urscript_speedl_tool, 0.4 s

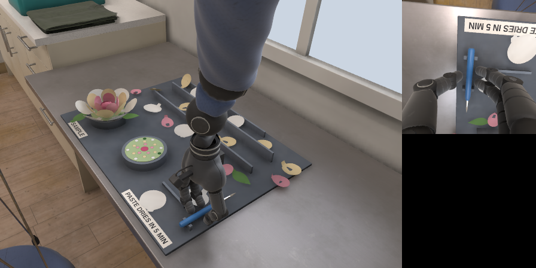R 20 596 509, 0 100 0, -61 0 79, 26, tips 0 -25 177, 15 23 178, -15 23 178. Base. Camera 634, 2 60 80, 100 -3 0

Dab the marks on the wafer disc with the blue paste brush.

speedl(in_tool([0.001, -0.001, 0.001, 0.00, 0.00, 0.00]), a=5)
rq_move(231)
set_thumb([0.000, 0.017, 0.002])
set_index([0.000, -0.014, 0.000])
set_middle([0.000, -0.014, 0.000])
set_base([0.000, 0.000, 0.000])
